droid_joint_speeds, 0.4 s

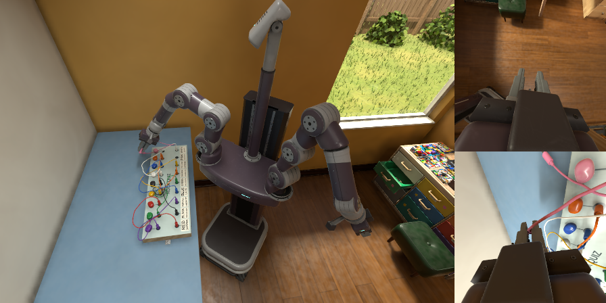R joints 90 -16 77 84 73 26 -20, 155 -576 149, 42 -41 -81, -56 58 -59, 11. L joints 62 8 -8 142 113 -35 -65, 111 530 282, -30 55 -78, 87 50 1, 25. Torso joints 668. Base. Camera 712 248 1043, -63 -32 -70, -50 87 5

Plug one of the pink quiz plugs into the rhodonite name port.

[0.07, -0.04, -0.36, 0.47, 0.02, 0.12, -1.45, 1.00, 0.00, -0.02, 0.02, -0.02, 0.02, -0.01, -0.02, 0.74, -0.003, 0.000, 0.000, 0.000]
